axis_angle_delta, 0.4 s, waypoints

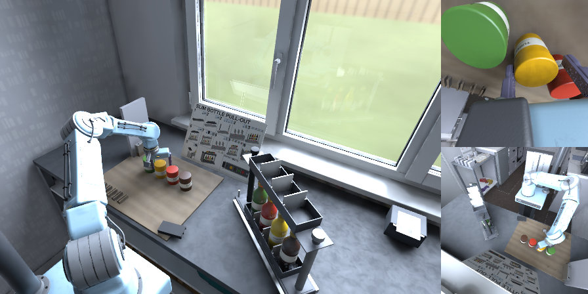R 563 338 76, -1 0 -100, 71 -70 0, 71. Base. Camera -81 -438 886, 69 43 -58, 54 -84 1

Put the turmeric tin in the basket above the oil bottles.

position: 0.1 0.0 0.0; rotation: -0.66 -0.23 -0.72 0.4; gripper: 5.3
base: 0.0 0.0 0.0
